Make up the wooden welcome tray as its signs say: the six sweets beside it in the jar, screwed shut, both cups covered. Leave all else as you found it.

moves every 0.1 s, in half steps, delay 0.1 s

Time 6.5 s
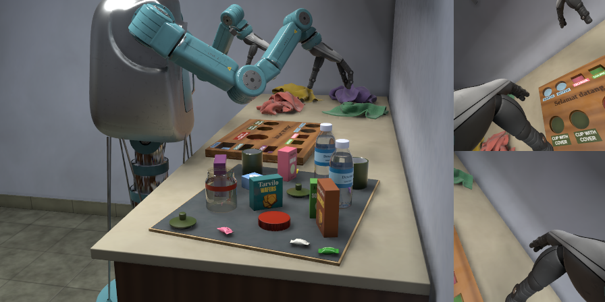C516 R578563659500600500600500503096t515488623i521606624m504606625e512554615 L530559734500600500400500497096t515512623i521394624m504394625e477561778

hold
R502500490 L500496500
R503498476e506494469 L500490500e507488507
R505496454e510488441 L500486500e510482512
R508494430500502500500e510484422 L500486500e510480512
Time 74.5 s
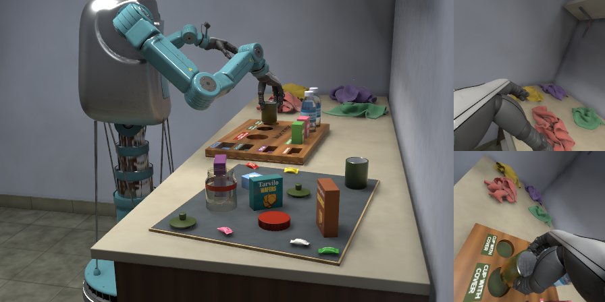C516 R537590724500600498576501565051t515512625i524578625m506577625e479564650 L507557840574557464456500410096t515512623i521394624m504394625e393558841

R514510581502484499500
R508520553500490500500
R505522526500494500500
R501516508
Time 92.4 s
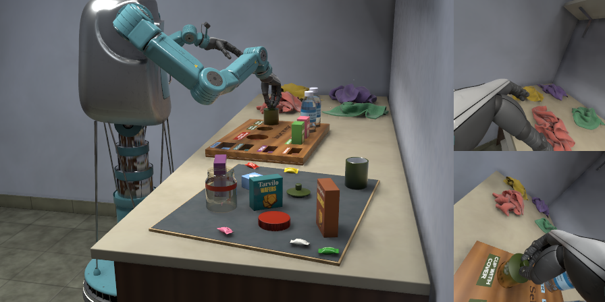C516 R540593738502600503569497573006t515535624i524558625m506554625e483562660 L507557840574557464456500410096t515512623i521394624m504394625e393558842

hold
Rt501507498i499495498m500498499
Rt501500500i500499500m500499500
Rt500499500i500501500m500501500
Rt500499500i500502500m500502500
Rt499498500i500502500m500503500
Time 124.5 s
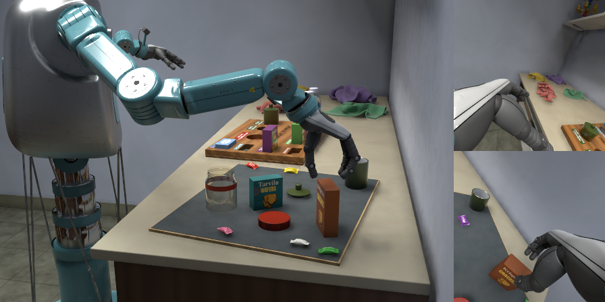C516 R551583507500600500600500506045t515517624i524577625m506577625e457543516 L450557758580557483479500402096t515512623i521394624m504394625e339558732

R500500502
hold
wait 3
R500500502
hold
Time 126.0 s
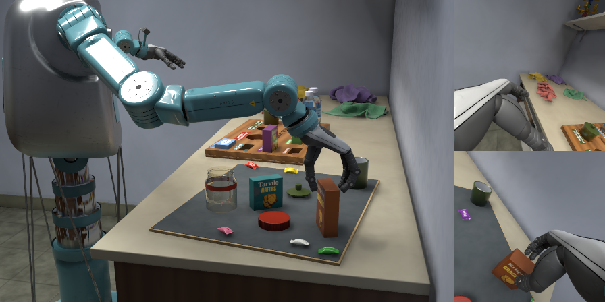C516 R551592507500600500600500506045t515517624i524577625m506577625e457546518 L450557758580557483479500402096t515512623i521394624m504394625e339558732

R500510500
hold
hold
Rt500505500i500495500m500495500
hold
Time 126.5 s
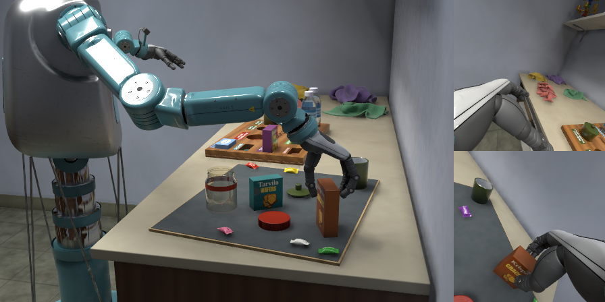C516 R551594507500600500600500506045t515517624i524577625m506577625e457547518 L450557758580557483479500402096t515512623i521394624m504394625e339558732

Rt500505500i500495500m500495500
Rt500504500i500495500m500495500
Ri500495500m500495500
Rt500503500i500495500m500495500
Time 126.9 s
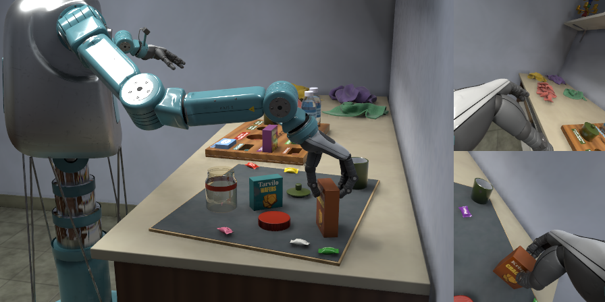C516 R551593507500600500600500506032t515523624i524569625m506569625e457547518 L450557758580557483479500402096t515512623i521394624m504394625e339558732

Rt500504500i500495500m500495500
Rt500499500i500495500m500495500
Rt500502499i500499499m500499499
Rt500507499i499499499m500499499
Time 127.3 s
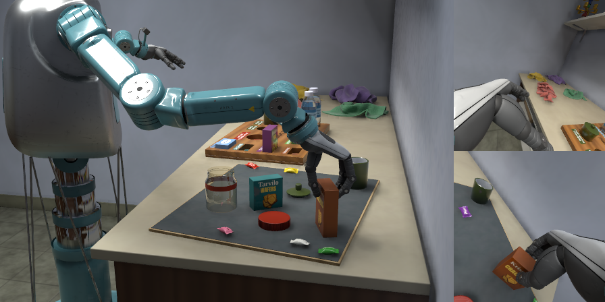C516 R551593507500600500600500506027t515522624i524565626m506565626e457547518 L450557758580557483479500402096t515512623i521394624m504394625e339558732

Rt501513498i499498499m500498499
Rt501511498i499496499m500496498
R500494500t500510498i500494499m500494498
R500482500
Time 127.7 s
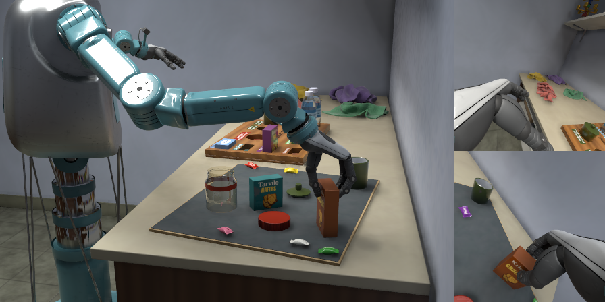C516 R551593507500600500600500506025t516526624i523566625m506566625e457547518 L450557758580557483479500402096t515512623i521394624m504394625e339558732

R500468500
R500462500
R500468500
hold
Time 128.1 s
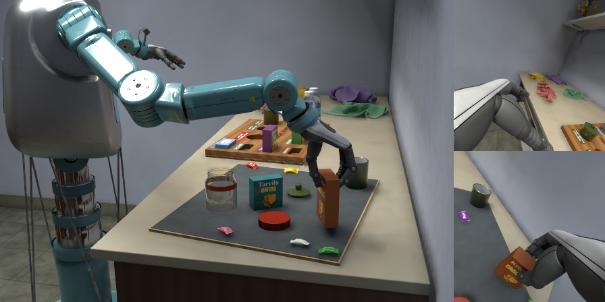C516 R551587507500600500600500506025t515526624i524565625m507565625e457545517 L450557758580557483479500402096t515512623i521394624m504394625e339558732

R500496500
hold
hold
R503500516
R506500533500502500500
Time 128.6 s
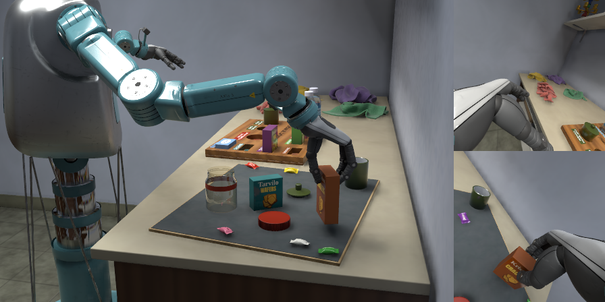C516 R551586507500600500600500506025t515526624i524565625m507565625e457544517 L450557758580557483479500402096t515512623i521394624m504394625e339558732

R511500559500504500500
R514498581500506500500
R517496594500506500500
R516496603500508500500
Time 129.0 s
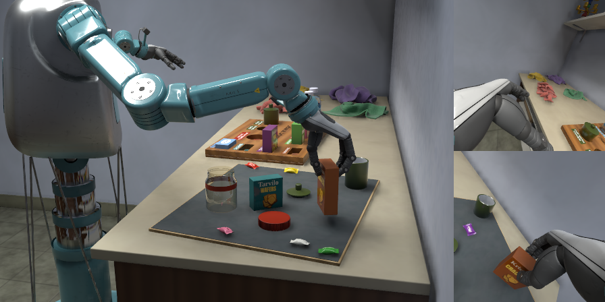C516 R553586521500600500600500503025t515526624i524565625m507565625e458547519 L450557758580557483479500402096t515512623i521394624m504394625e339558732

R517496607500510500500
R515496607502510500500t502510498
R513496605502510500500
R511496606500510500500
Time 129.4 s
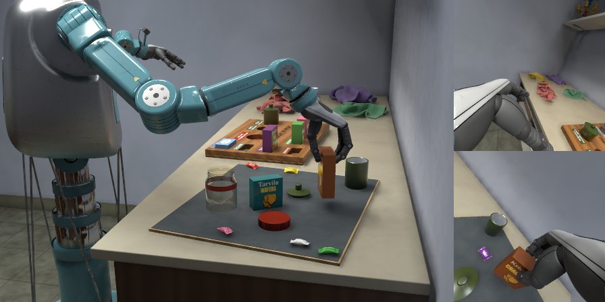C516 R557585543500600501600500496025t516525624i524565625m507565625e463552527 L450557758580557483479500402096t515512623i521394624m504394625e339558732

R509496606500510500500
R507496606500510500500
R503496607500510500500
R501496608502512500500
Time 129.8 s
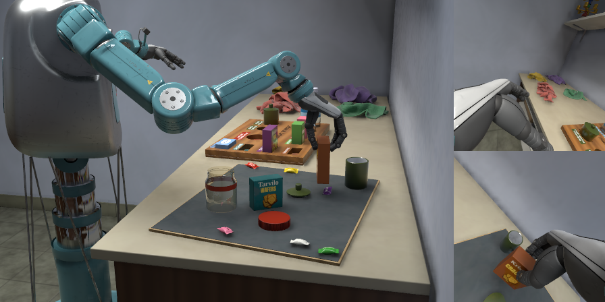C516 R558584566500600500599500488025t516525624i524565625m507565625e469555539 L450557758580557483479500402096t515512623i521394624m504394625e339558732

R501496608502512500500
R499498606500510502500
R495498607500510502500
R493496607500512500500
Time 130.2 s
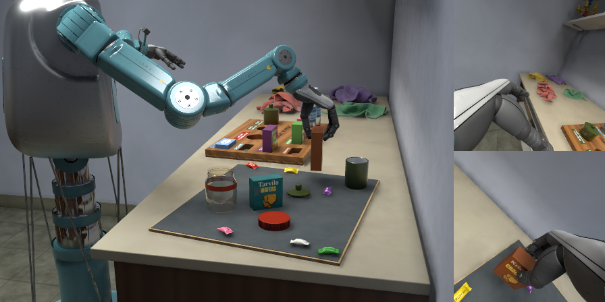C516 R558584588499600501598501480025t516525624i524565625m507565625e474556555 L450557758580557483479500402096t515512623i521394624m504394625e339558732

R490496605500512500500
R488496606500510500500
R486498606500508500500
R485498606502508500500
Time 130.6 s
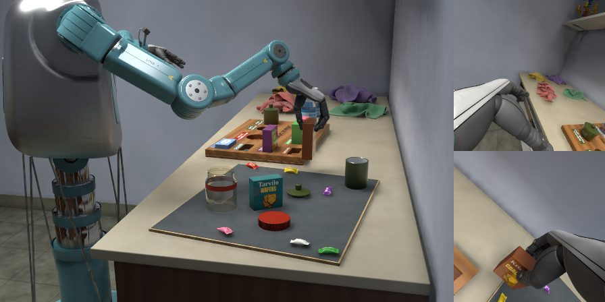C516 R556583611499600501596501472025t516525624i524565625m507565625e477555572 L450557758580557483479500402096t515512623i521394624m504394625e339558732

R484496604502510500500
R484498602500508500500
R482504595500506500500
R486512580500506500500e498466557
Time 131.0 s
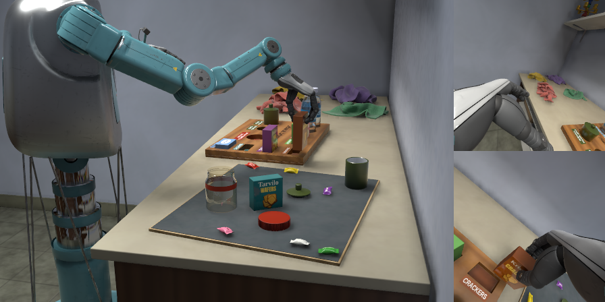C516 R553583633499600502594501466025t516525624i524565625m507565625e477550590 L450557758580557483479500402096t515512623i521394624m504394625e339558732

R491520550e503472530
R498522523e502484510
R499516506502500500500e500498500
hold
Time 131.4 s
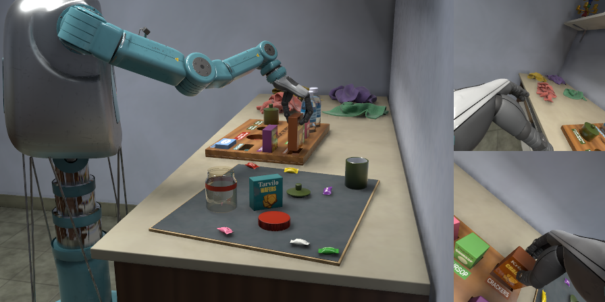C516 R551587642499600502593501464025t516525624i524565625m507565625e477544598 L450556758580557483479500402096t515512623i521394624m504394625e339558732

Rt500510498
hold
hold
hold
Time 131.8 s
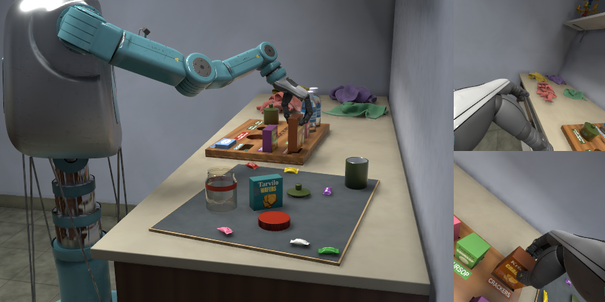C516 R551587642500600502593501464025t516525624i524565625m507565625e477544598 L450557758580557483479500402096t515512623i521394624m504394625e339558732

R498508498500498500500
R496516499500494500500
R498522498
R500524498
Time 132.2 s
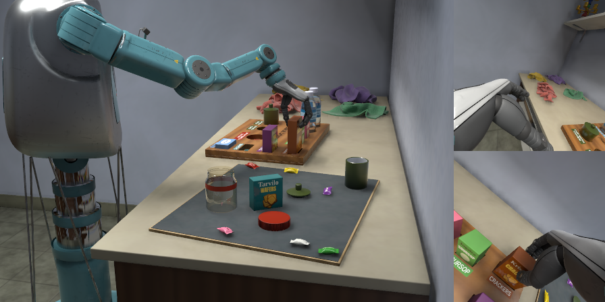C516 R550589642499600502594501466025t516525624i524565625m507565625e476546597 L450557758580557483479500402096t515512623i521394624m504394625e339558732

R500522500
R500516500
R500510500
hold
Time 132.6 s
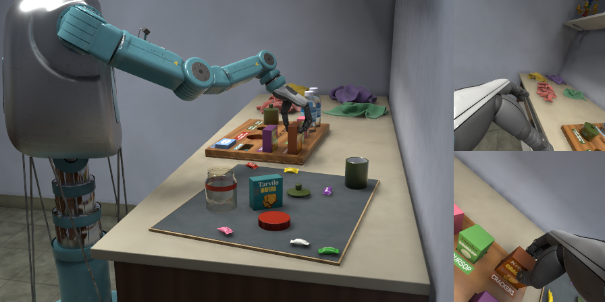C516 R551593642499600502594501466025t516525624i524565625m507565625e476547597 L450557758580557483479500402096t515512623i521394624m504394625e339558732

hold
Rt500508498i499496499m500497499
Rt500503500i500499500m500499500
Rt500499500i500501500m500501500
Rt500499500i500501500m500501500
Rt500498500i500502500m500502500
Rt500498500i500502500m500502500
Rt500495500i500507500m500507500
hold
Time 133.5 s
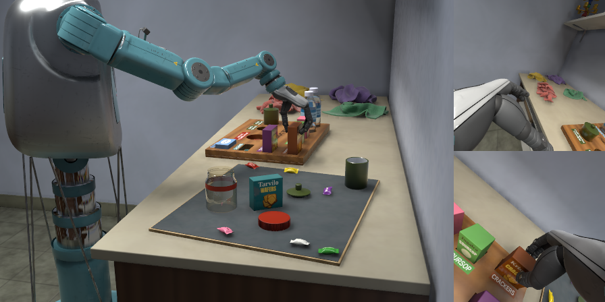C516 R551594642499600502594501466030t516522625i524568626m507568625e475547597 L450557758580557483479500402096t515512623i521394624m504394625e339558732

Rt500498500
hold
R500496500
R500482500
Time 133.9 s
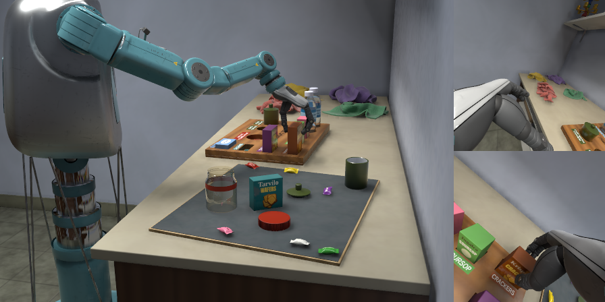C516 R550594642499600502594501466040t515519625i524574626m507574625e475547597 L450557758580557483479500402096t515512623i521394624m504394625e339558732

R500468500
R499456494500498500500
R495452485t500499500i500502500m500502500
R488464457500494500500t500493500i500508500m500508500
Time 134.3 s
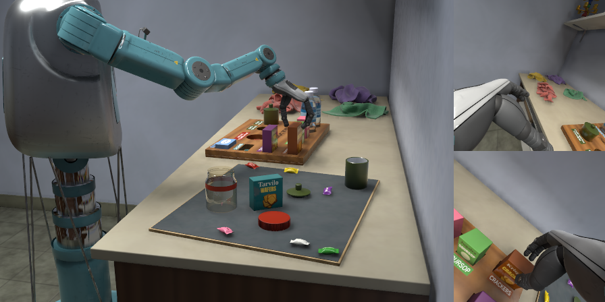C516 R550588642500600502594501467040t515519625i524574626m507574625e476546596 L450557758580557483479500402096t515512623i521394624m504394625e339558732

R479482431498490500500t500488500i500513500m500513500
R474498409498486500500t500484500i500516500m500516500e495548395
R472504399500482500500t500482500i500517500m500517500
R469508396500480502500
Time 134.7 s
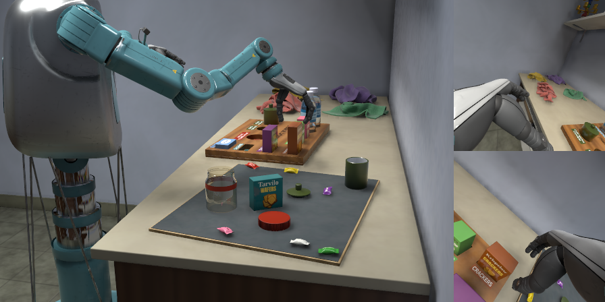C516 R547583629500600502596500473064t515508625i524587626m507587626e477554580 L450557758580557483479500402096t515512623i521394624m504394625e339558732

R469510394498480502500
R469510396498480500500
R470510398500478500500
R471510397500478500500
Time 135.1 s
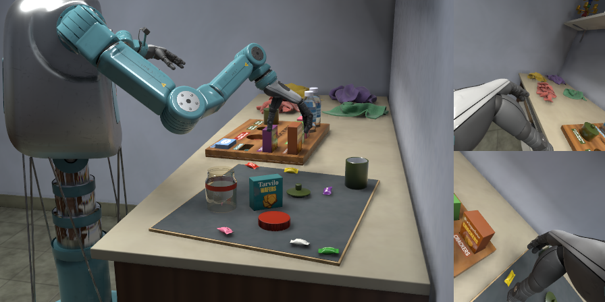C516 R540585606500600501599500488088t515495625i524599626m507598626e471561556 L450557758580557483479500402096t515512623i521394624m504394625e339558732

R471510395498478500500
R471510397498478502500e448476389
R470510398500478502500e444466392
R469510396500478500500
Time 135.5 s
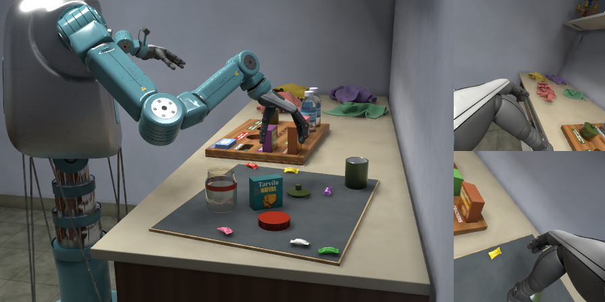C516 R534587585500600500600500504088t515495625i524599626m507598626e460559533 L450556758580557483479500402096t515512623i521394624m504394625e339558732

R469510396500478500500
R471508395500480500500
R469508396500482500500
R470510400500484500500
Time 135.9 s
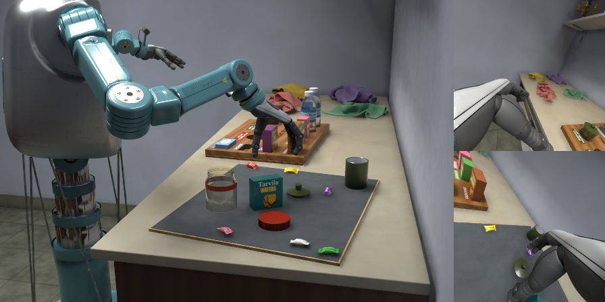C516 R527589563500600501598500520088t515495625i524599626m507598626e447549512 L450557758580557483479500402096t515512623i521394624m504394625e339558732

R474508409498488500500e451432452
R480506433498492502500e463464474
R486506454500494502500e471488487
R493504475
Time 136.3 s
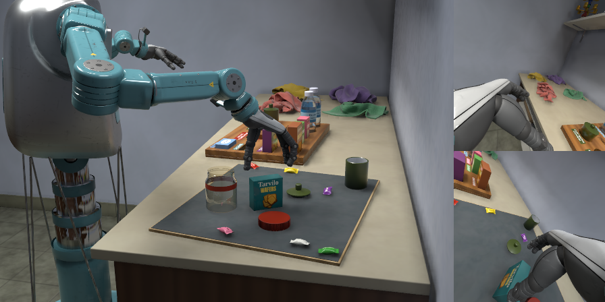C516 R522590544500600500595500530088t515495625i524599626m507598626e436535501 L450556758580557483479500402096t515512623i521394624m504394625e339558732

hold
hold
hold
R498514500
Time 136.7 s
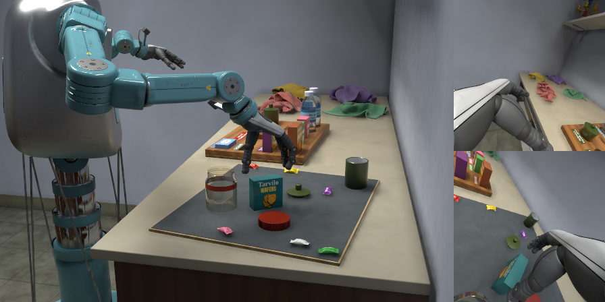C516 R521590541500600500595500531088t515495625i524599626m507598626e434535500 L450557758580557483479500402096t515512623i521394624m504394625e339558732

R496530501
R498542500
R500544500
R500536500
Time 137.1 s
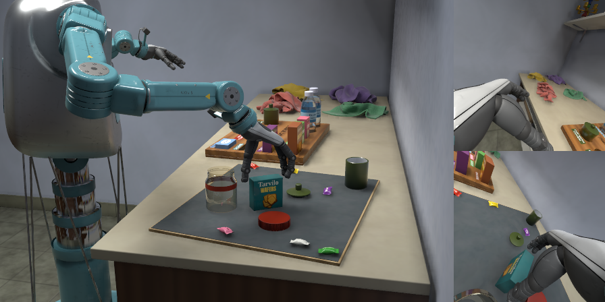C516 R521597541500600500595500531088t515495625i524599626m507598626e434537501 L450557758580557483479500402096t515512623i521394624m504394625e339558732

R500526500
hold
R500504500
hold
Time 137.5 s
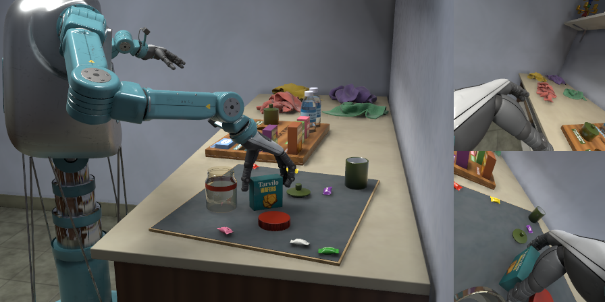C516 R521601541500600500595500531088t515495625i524599626m507598626e434540502 L450557758580557483479500402096t515512623i521394624m504394625e339558732

Rt500504500i500496500m500496500
hold
Rt500504500i500497500m500496500
Rt500503500i500497500m500495500
Rt500503500i500497500
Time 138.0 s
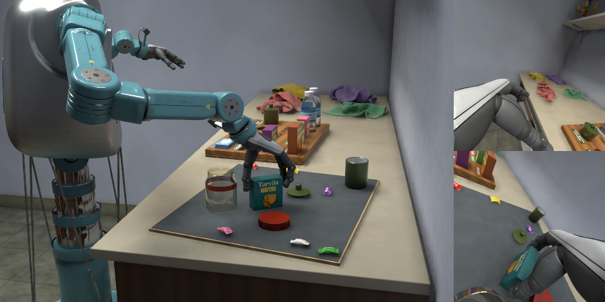C516 R521601541500600500595500531080t516500625i524594626m507594626e434540502 L450557758580557483479500402096t515512623i521394624m504394625e339558732

Rt500503500i500497500m500495500
Rt500503500i500497500m500495500
Rt499503500i500497500m500495500
Rt499498500i500497500m500501500
Ri500497500
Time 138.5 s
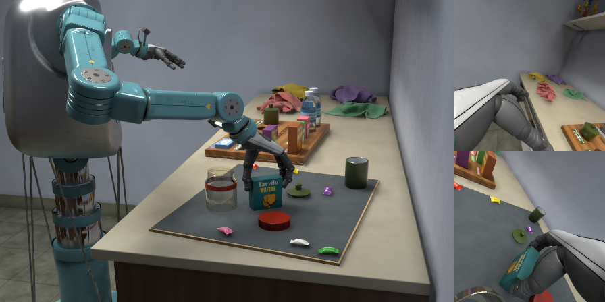C516 R521601541500600500595500531072t516502625i524590626m507589626e434540502 L450557758580557483479500402096t515512623i521394624m504394625e339558732

Ri500497500
Rt500499500i500496500
Ri500501500m500499500
Rt500505501i499500500m500497500
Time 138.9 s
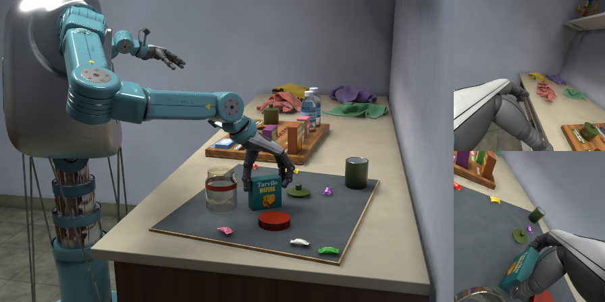C516 R521601541500600500595500531074t515500625i524588626m507590626e434540502 L450557758580557483479500402096t515512623i521394624m504394625e339558732

Rt501509501i499498500m500495500
Rt501510500i499496500m500495499
R500492500t500508500i500495500
R500480500t500508500i500494500m500495499
R500470500t500509500i500493500
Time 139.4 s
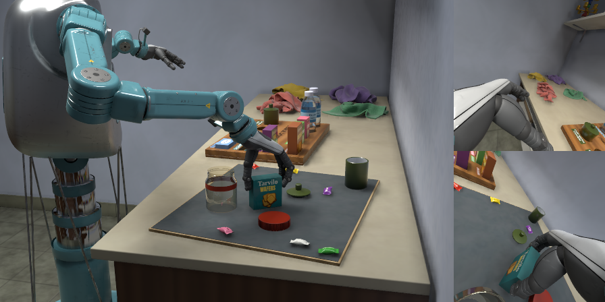C516 R521600541500600500595500531069t515503625i524587626m507587625e434540502 L450557758580557483479500402096t515512623i521394624m504394625e339558732

R500464500m499495500
R500468500
R500484500
hold
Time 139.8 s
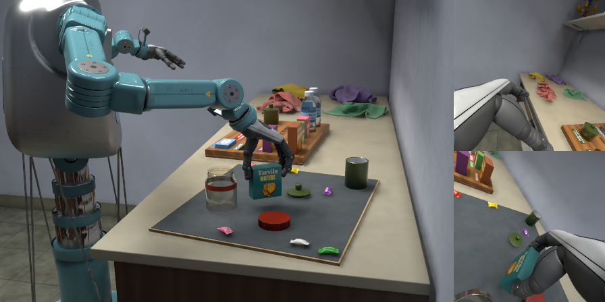C516 R521594541500600500595500531068t515503625i524586626m506586625e434536501 L450557758580557483479500402096t515512623i521394624m504394625e339558732

hold
hold
R496492511500498500500
R488484526500494500500
R479484551500490500500
